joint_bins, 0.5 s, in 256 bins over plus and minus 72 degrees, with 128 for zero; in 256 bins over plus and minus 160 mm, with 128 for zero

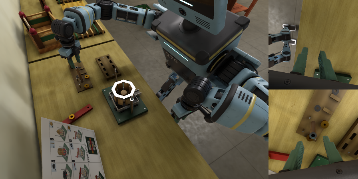R joints 131 42 -97 75 99 -94 -93, 604 -314 990, 0 0 -100, -82 -57 0, 42. L joints 149 65 -108 139 -73 87 -25, 341 257 982, 0 0 -100, 99 -11 0, 24. Torso joints 386. Base. Camera 687 383 1566, -36 -50 -79, -83 55 3

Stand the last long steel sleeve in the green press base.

126 129 128 127 127 130 126 99 128 128 128 128 128 128 128 56 128 128 128 128
